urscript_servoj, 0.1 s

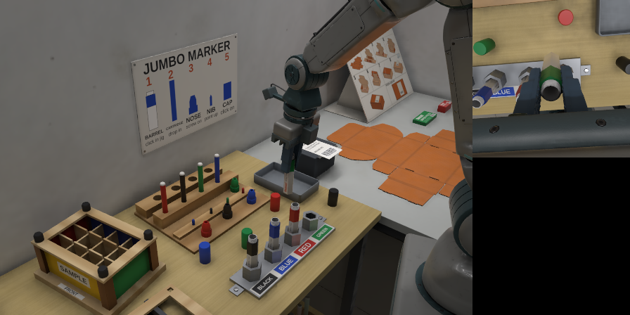R joints -5 12 -30 124 11 40 -14, 439 -150 159, 10 -3 -99, -30 -95 0, 20. Torso joints 512. Camera 204 667 652, 36 -79 -49, -91 -41 0
servoj([-0.0895, 0.2151, -0.5218, 2.1612, 0.1838, 0.6946, -0.2472])
rq_move(208)
set_torso([0.512])

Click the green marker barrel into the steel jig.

servoj([-0.0530, 0.1842, -0.5256, 2.3043, 0.1919, 0.5836, -0.3111])
rq_move(254)
